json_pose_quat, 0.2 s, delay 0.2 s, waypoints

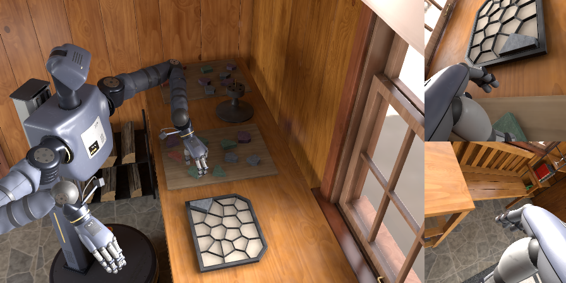R 404 -416 1086, 0 0 -100, 96 -29 0, 96, tips 15 -12 123, 21 106 124, 4 106 125, -13 107 122, -28 104 102. L 441 184 897, 0 0 -100, -86 50 0, 74, tips 15 -2 125, 24 -91 126, 6 -91 126, -10 -41 65, -22 -39 60. Base. Camera 940 -1030 2143, -25 72 -64, 94 33 0
{"right": {"position": [0.404, -0.416, 1.086], "rotation": [0.000, -0.804, -0.595, -0.001], "gripper": 0.096, "thumb": [0.015, -0.012, 0.123], "index": [0.021, 0.106, 0.124], "middle": [0.004, 0.106, 0.125], "ring": [-0.013, 0.107, 0.122], "little": [-0.028, 0.104, 0.102]}, "left": {"position": [0.441, 0.184, 0.897], "rotation": [0.003, -0.499, 0.867, 0.001], "gripper": 0.074, "thumb": [0.015, -0.002, 0.125], "index": [0.024, -0.091, 0.126], "middle": [0.006, -0.091, 0.126], "ring": [-0.010, -0.041, 0.065], "little": [-0.022, -0.039, 0.060]}, "base": [0.000, 0.000, 0.000]}

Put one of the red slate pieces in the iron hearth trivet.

{"right": {"rotation": [0.000, -0.804, -0.595, -0.002]}, "left": {"position": [0.376, 0.284, 0.899], "rotation": [0.002, -0.588, 0.809, 0.004], "index": [0.024, -0.091, 0.125], "little": [-0.021, -0.039, 0.060]}}
